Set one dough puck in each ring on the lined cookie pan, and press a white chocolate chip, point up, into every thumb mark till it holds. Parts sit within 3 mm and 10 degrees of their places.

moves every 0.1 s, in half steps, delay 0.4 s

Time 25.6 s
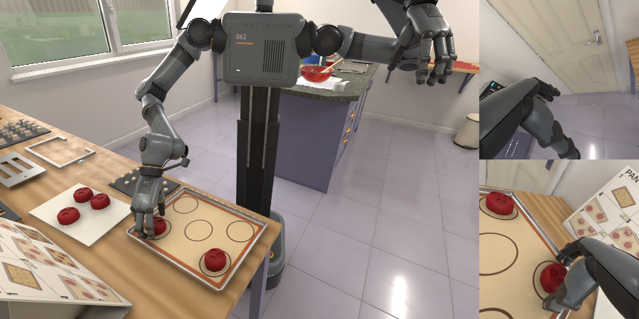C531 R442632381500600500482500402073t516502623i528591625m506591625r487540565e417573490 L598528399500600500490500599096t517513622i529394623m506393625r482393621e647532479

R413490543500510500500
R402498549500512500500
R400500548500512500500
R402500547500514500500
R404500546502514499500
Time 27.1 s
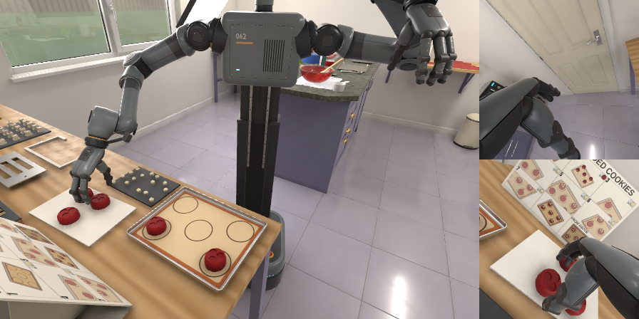C531 R391623406500600500462500408074t516501623i528592625m506592625r487540567e401553516 L598528399500600500490500599096t517513622i529394623m506393625r482393621e647531479

R499510498t501504500i500496500m500497500
R499522496t501507500i499494500m500495500
R501530496
R499530498t500506500i499494500m500495500
R500524500t500506500i499495500m500495500
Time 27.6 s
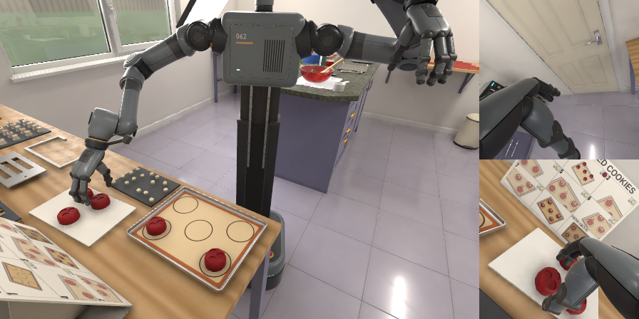C531 R391625406500600500461500408074t516501623i528592625m506591625r487540567e401554516 L598528399500600500490500599096t517513622i529394623m506393625r482393621e647531479

R500516500t500505500i500495500m500495500
R500508500t500505500i500495500m500495500
Rt500504500i500495500m500495500
Rt500499500i500500501m500495500
Ri500501500m500495500
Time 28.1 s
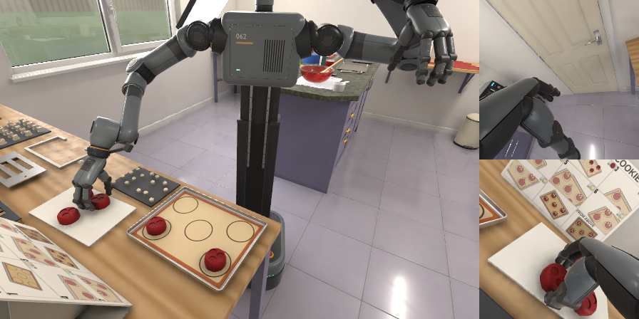C531 R391632405500600500461500408056t517511623i527582625m506583625r487540567e403558514 L598528399500600500490500599096t517513622i529394623m506393625r482393621e647531479

Rt500504500i500498499m500499499
Rt500508500i500497499m500499499r500500497
hold
Ri500497500m500498500r500500497
Rt500505500r500500497
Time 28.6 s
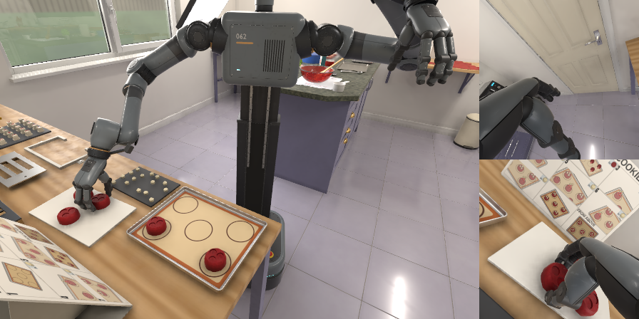C531 R390633405500600500461500408051t517511623i527580625m506577625r487540567e404559514 L598528399500600500490500599096t517513622i529394623m506393625r482393621e647531479

Rr500500497
hold
R500498500r500501498
R500490500
R500478500t501505499i500496500m500496499r500501499
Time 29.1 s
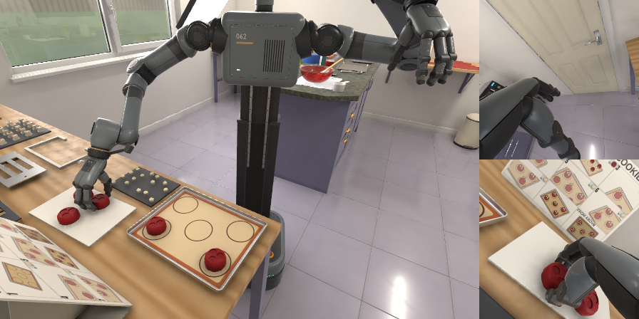C531 R391633405500600500461500408048t517514624i526579624m506578625r487540562e404559514 L598528399500600500490500599096t517513622i529394623m506393625r482393621e647531479

R508460498500496500500
R522448495500490500500
R554454484500486500500
R584470474499486498500
R599486469500486500500
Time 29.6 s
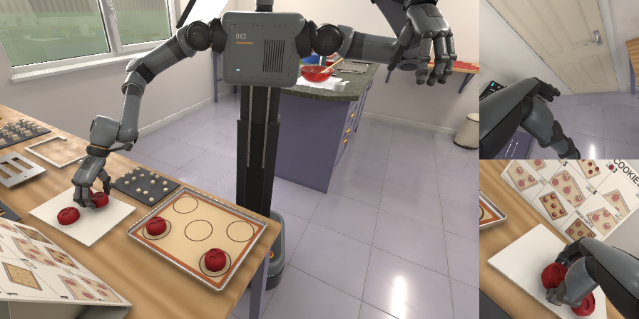C531 R391629405500600500461500408046t517515623i526578625m506577624r487541560e403558515 L598528399500600500490500599096t517513622i529394623m506393625r482393621e647531479

R605494468500486500500e512524467
R603498468500486500500
R601498469499486498500
R603498468499484498500
R603498468500484500500t500506500m500498500
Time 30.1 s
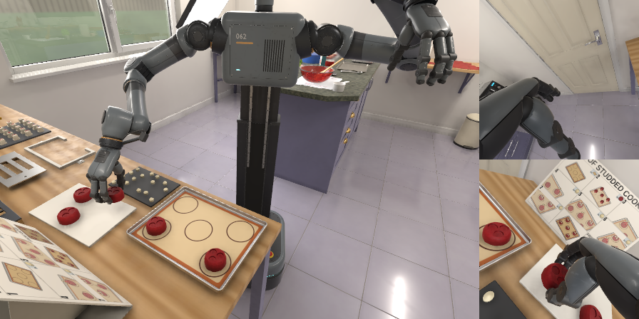C531 R409621399499600500473500404045t517515623i526577625m506576624r487541560e402557512 L598528399500600500490500599096t517513622i529394623m506393625r482393621e647531479

R603500468500486500500
R601500469500486500500
R602500471499486498500
R602500471499486498500
R600506471500484500500e539520445
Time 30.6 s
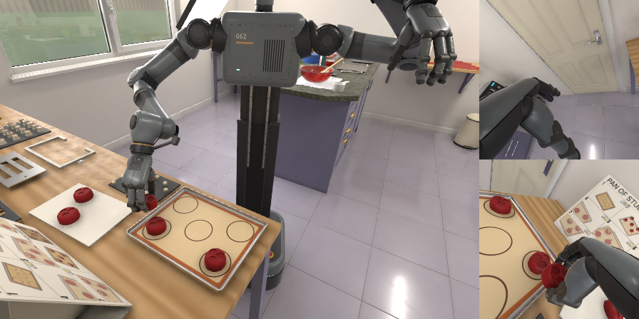C531 R437621391500600500486500401044t517516623i526577625m506576624r487541560e408565501 L598528399501600500490500599096t517513622i529394623m506393625r482393621e647531479

R592514472500486500500e538516448
R569526479500488500500
R542534488499490498500
R518530496
R504520499
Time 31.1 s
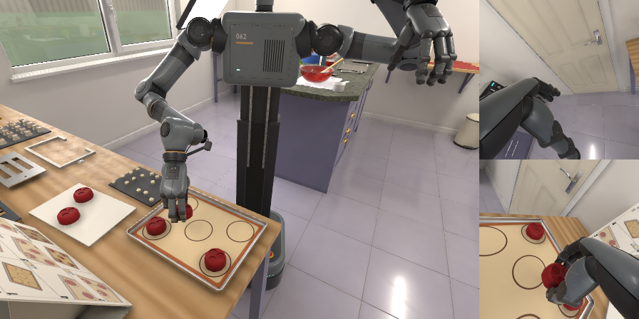C531 R464622382500600500500500400044t517517624i526577625m506576625r487541560e418572487 L598528399501600500490500599096t517513622i529394623m506393625r482393621e647531479

hold
hold
hold
R500508500
R501516502501498502500
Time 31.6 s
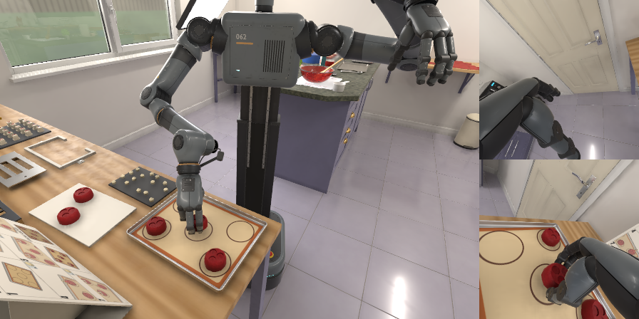C531 R472629380501600500505500400044t517517624i526577625m506576625r487541560e424575482 L598528399500600500490500599096t517513622i529394623m506393625r482393621e647532479

R499520503
R500516500
R500512500
R501508502
R501504502
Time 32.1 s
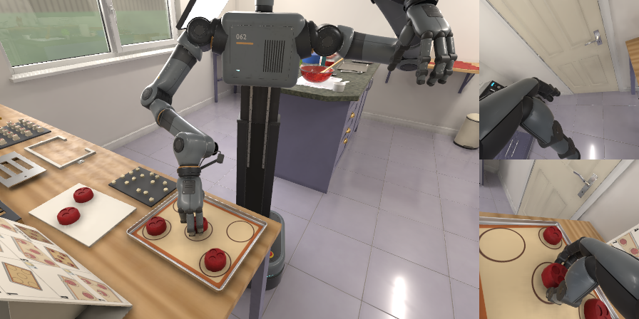C531 R472632380500600500506500400044t517517624i526577625m506576625r487541560e425576482 L598528399500600500490500599096t517513622i529394623m506393625r482393621e647532479

hold
hold
hold
hold
R500500500500498500500t500503500
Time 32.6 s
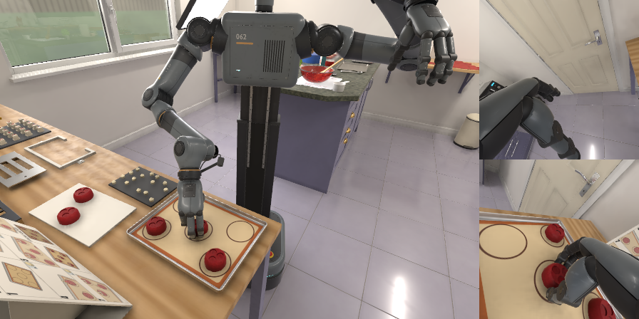C531 R472634380500600500506500400043t517517624i526577625m506576625r487541560e425577482 L598528399500600500490500599096t517513622i529394623m506393625r482393621e647532479

Rt500501500i500499500m500499500
Rt500499500i500501500m500501500
Rt500499500i500502500m500502500
Rt500498500i500502500m500502500
Rt500497500i500503500m500503500
R500498500t500494500i501505500m500506500r500500501
R500496500t500490500i501510500m500511500r500499504
R500488500t500489500i501511500m500511500r500499505
R498480501r500499505
R498470501
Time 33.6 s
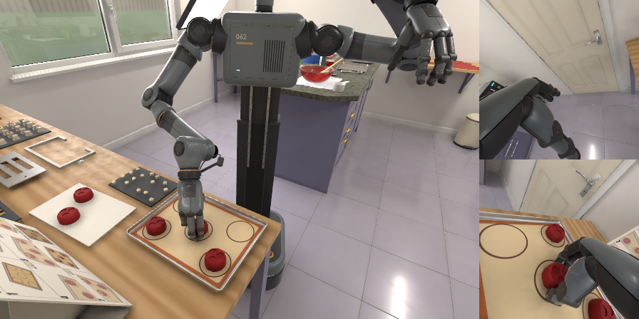C531 R472634380500600500507500400049t517514624i527580625m506579625r487541560e425576482 L598528399500600500490500599096t517513622i529394623m506393625r482393621e647532479

R498462501
R482460502r500500501
R461462502500502500500
R432476505500512500500
R410490508500524500500e468482531
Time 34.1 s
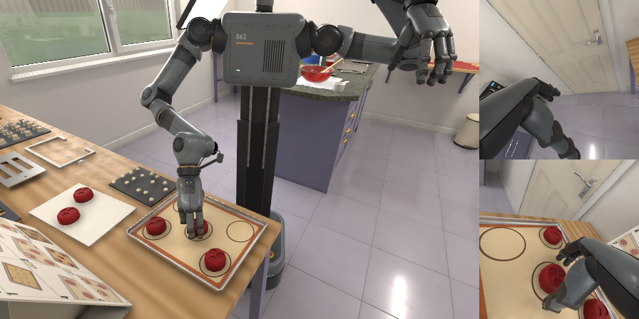C531 R472630380500600500507500400073t517502624i528592625m506591625r487540566e424576482 L598528399500600500490500599096t517513622i529394623m506393625r482393621e647532479

R398498510500530500500
R396498511500532500500
R398502510500534500500
R398500508500532500500
R398502508501528502500
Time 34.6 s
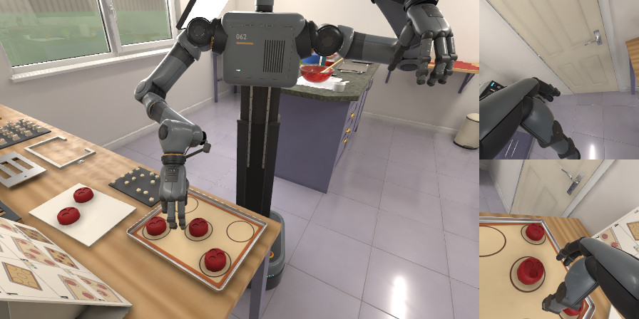C531 R459622381500600500498500400074t517501624i528592625m506592625r487540567e417571486 L598528399500600500490500599096t517513622i529394623m506393625r482393621e647532479

R398500510501526502500e479484520
R398500510500524500500e478480518
R396500511500522500500
R396500511500520500500
R398500510501518502500
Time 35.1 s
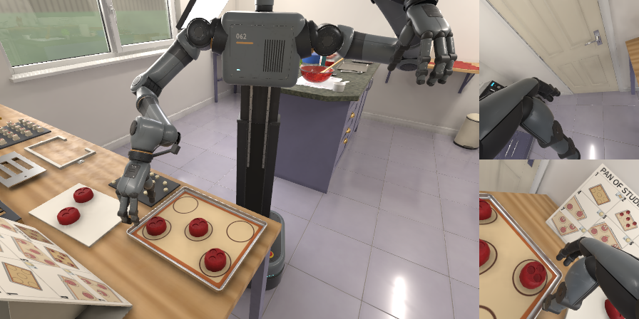C531 R431622384500600500469500405074t517501624i528592625m506592625r487540567e412569494 L598528399500600500490500599096t517513622i529394623m506393625r482393621e647531479

R399500508501518502500
R400502510500516500500
R404500508500514500500
R410502508501514502500
R429502507500512500500
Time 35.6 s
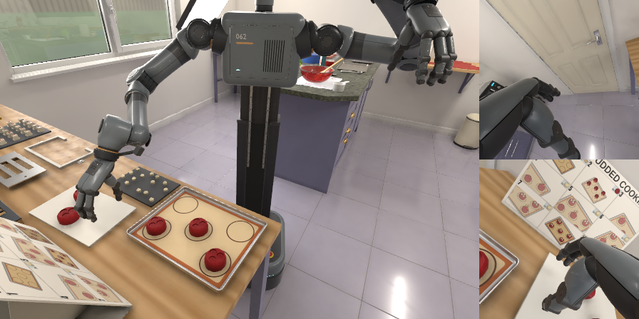C531 R403622387500600500451500413074t517501624i528592625m506592625r487540567e408564499 L598528399500600500490500599096t517513622i529394623m506393625r482393621e647532479

R447506505500508500500
R469510502
R488512502e499498498
Re498498501
R500502500
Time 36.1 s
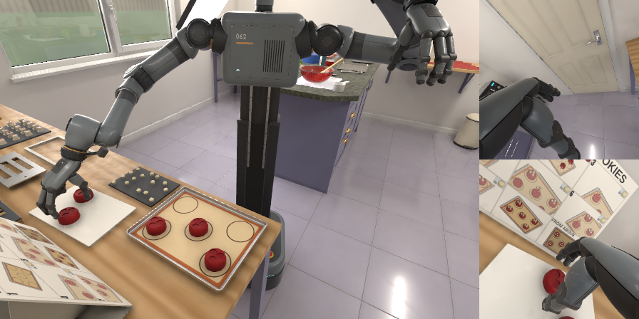C531 R379623389500600500440501420074t517501624i528592625m506592625r487540567e406561498 L598528399500600500490500599096t517513622i529394623m506393625r482393621e647532479

hold
hold
R499510498t500505500i500495500m500495500
R499522496
R501530496t500505500i500495500m500495500
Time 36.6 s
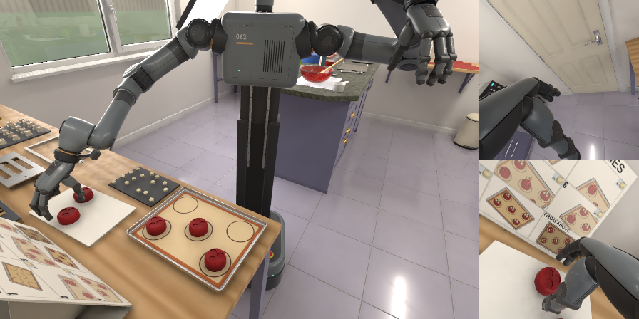C531 R375625390500600500438500421074t517501624i528592625m506592625r487540567e406561497 L598528399500600500490500599096t517513622i529394623m506393625r482393621e647532479

R499530498t500504500i500495500m500495500
R500524500t500504500i500495500m500495500
R501516502t500504500i500495500m500495500
R500508500t500504500i500495500m500495500
Rt500504500i500495500m500495500
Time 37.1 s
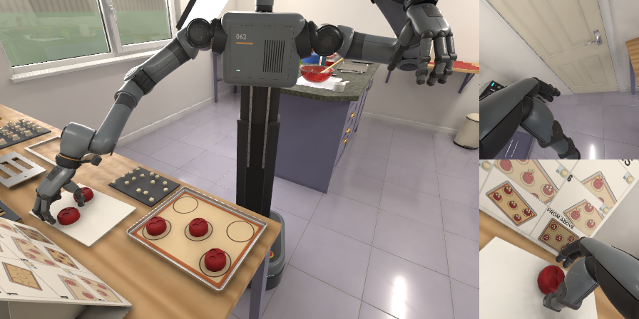C531 R375629389500600500438500421064t517506624i527587625m506586625r487540567e407563495 L598528399500600500490500599096t517513622i529394623m506393625r482393621e647532479

Rt500504500i500495500m500495500
Rt500499500i500500501m500495500
Rt500501500i500499500m500499500
Rt500506499i500498499m500499499r500500498
Rr500500497
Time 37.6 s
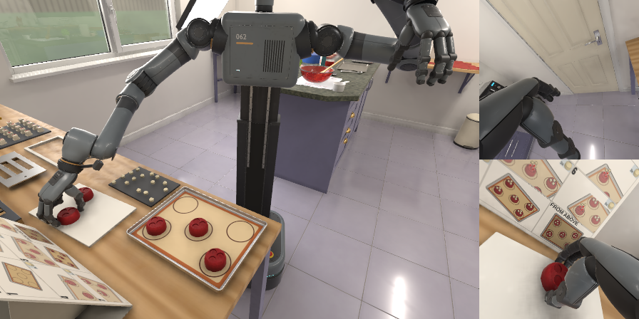C531 R375633389500600500438500421051t517511624i526579625m506578625r487540567e409564495 L598528399500600500490500599096t517513622i529394623m506393625r482393621e647532479

Rt500507500i500497500m500497499r500500497
Ri500496500r500500497
Rt501505500r500500497
hold
R500498500
R500490500r500501499
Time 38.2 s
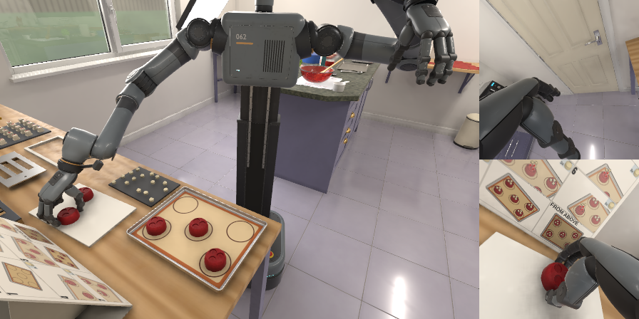C531 R375633389500600500438500421048t516513623i526578625m506577624r487540564e409564495 L598528399500600500490500599096t517513622i529394623m506393625r482393621e647532479

R502476499500498500500
R509460501500488500500
R521448499500476500500
R552454498500468500500t500505500i500496500m500497500r500501499
R585468495500464500500e485478518
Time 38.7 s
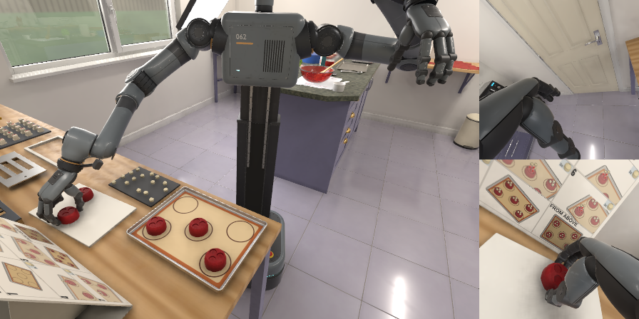C531 R375631389500600500439500421047t517514624i526577625m506576624r487541561e408564495 L598528399500600500490500599096t517513622i529394623m506393625r482393621e647532479

R601486494500462500500
R604494491500462500500
R607500492499462498500
R604498491499462498500
R603500494500464500500
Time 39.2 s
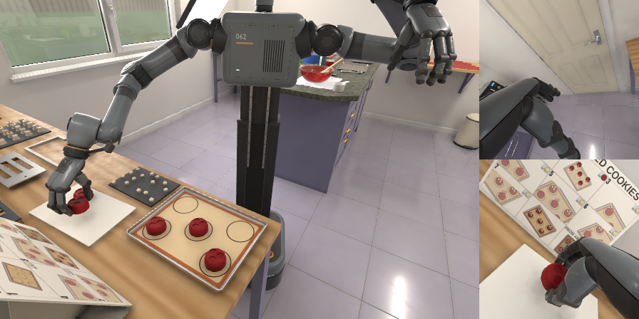C531 R388621388499600500461500408046t517514624i526576625m506575625r487542560e404559499 L598528399500600500490500599096t517513622i529394623m506393625r482393621e647531479

R605498493500466500500
R605498493499466498500
R602498492499468498500
R604498491499470498500t500506499m500496499
R603500494500474500500
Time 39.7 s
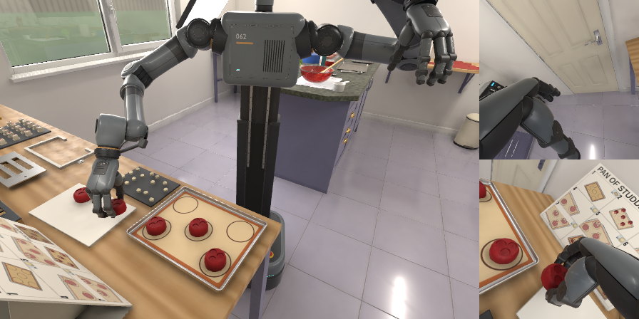C531 R416621386499600500494500400045t517514624i526576625m506575625r487542559e404559499 L598528399500600500490500599096t517513622i529394623m506393625r482393621e647531479

R605498493500474500500e518512465
R603498494500476500500e519510462
R605498493499476498500
R605500493499478498500
R603500494500480500500
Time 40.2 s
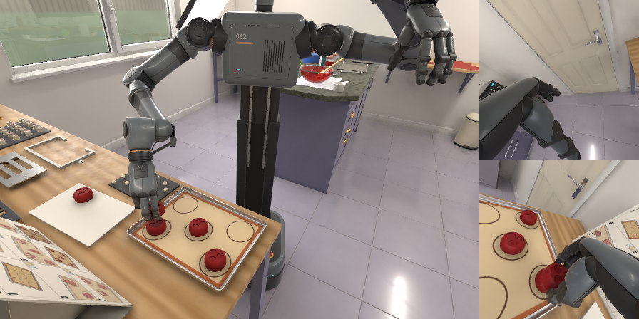C531 R444621384499600500522500402044t517515623i526576625m506575625r487542559e408563492 L598528399500600500490500599096t517513622i529394623m506393625r482393621e647531479

R603498494500480500500
R605498493500482500500
R602500492500482500500
R599506493500484500500
R593514495499486498500
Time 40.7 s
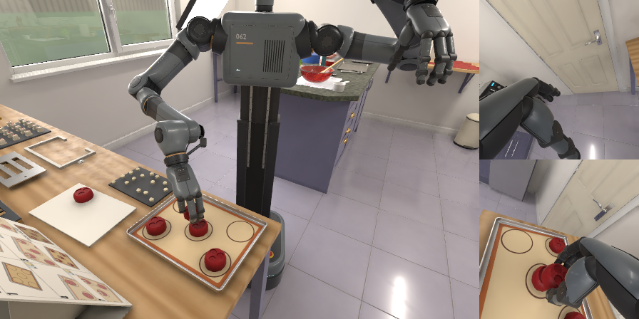C531 R473621381500600500542500409043t517515623i526576625m506574624r487542559e415567482 L598528399501600500490500599096t517513622i529394623m506393625r482393621e647531479

R568528497499488498500
R541536497500490500500
R518530498
R506518500
R498508501
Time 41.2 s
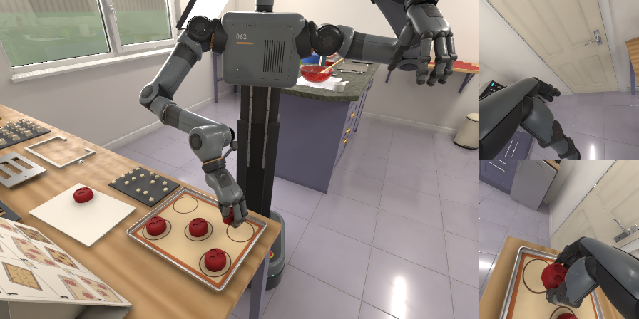C531 R499623379500600500555500417043t517515623i526576625m506574624r487542559e428571470 L598528399500600500490500599096t517513622i529394623m506393625r482393621e648531479

hold
hold
hold
R502508499
R503516501
